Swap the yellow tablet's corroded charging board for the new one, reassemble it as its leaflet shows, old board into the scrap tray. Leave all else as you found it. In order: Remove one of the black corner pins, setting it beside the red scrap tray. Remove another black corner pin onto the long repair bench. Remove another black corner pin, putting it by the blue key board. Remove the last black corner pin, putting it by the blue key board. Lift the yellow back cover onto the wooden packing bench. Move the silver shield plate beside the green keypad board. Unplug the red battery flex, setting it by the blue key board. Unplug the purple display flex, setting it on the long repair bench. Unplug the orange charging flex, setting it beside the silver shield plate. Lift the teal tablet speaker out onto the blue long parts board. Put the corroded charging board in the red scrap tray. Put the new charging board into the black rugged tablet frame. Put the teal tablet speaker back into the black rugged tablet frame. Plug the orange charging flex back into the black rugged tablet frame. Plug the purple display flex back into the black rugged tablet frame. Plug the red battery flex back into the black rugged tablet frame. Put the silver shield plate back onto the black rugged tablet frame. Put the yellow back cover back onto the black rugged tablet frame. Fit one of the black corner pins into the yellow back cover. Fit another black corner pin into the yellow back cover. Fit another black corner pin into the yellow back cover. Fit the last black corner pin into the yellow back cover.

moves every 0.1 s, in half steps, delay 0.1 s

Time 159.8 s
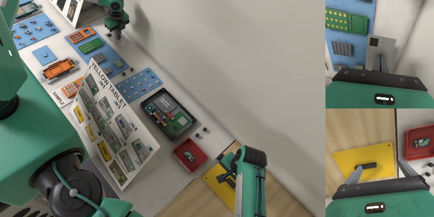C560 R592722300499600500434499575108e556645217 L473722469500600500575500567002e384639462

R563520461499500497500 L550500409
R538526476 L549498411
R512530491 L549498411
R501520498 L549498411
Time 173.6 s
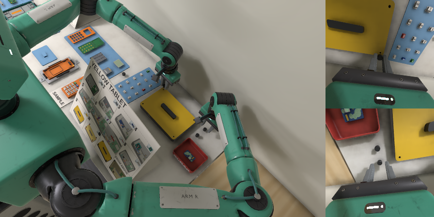C560 R576728356500600500434500575032e570649266 L530723405500600500434500575016e448645442

L496498500
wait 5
R497506498 L498506499
R497516498 L497516498
R498520499 L496518500
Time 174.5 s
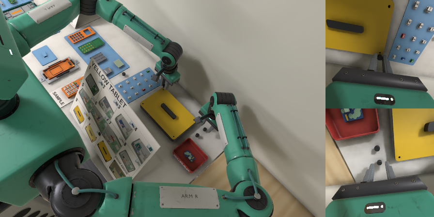C560 R575729356500600500434500575032e570650266 L529724404500600500434500575016e448646442

R499516502 L497516501
R497512501 L497516501
R496508500 L497518498e502508497
L497520501e502508497
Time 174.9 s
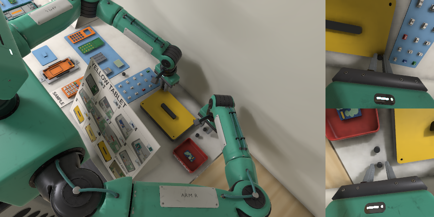C560 R576733356500600500434500575032e570652267 L529728404500600500434500575016e448647442

L497524501e502514497
L497522501e505516496
R499498502500500500468
hold
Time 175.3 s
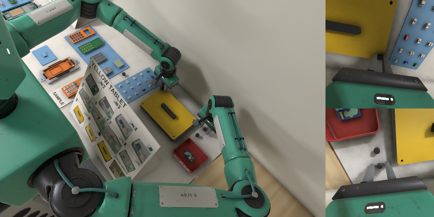C560 R575733356500600500434500575032e570652267 L529730405500600500434500575016e449648441

hold
R500498500
L496510500
L496504500
L496500500
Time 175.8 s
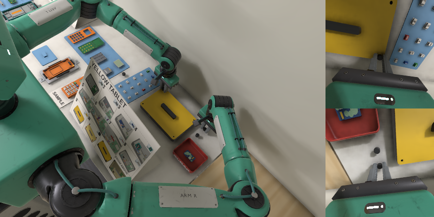C560 R576733356500600500434500575016e570652267 L529730405500600500434500575016e449648441

hold
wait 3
R498498499
hold
hold
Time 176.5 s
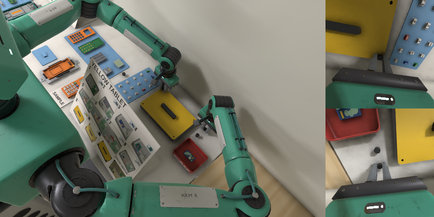C560 R576733356500600500434500575016e570652266 L529730404500600500434500575016e449648442

hold
R496482500 L497500501500500500516
R495462501
R485442510
R473438518 L498496499
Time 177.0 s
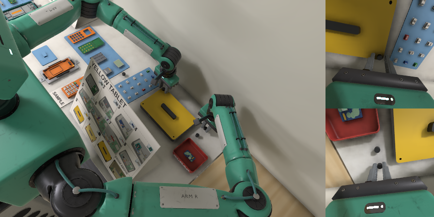C560 R575727357500600500434500575016e570649266 L529730405500600500433500575032e448648442

R454456533e501480533 L496482500
R441480544e500488551 L492466502
R451502536 L467462515
R469512521500498500500 L438470526
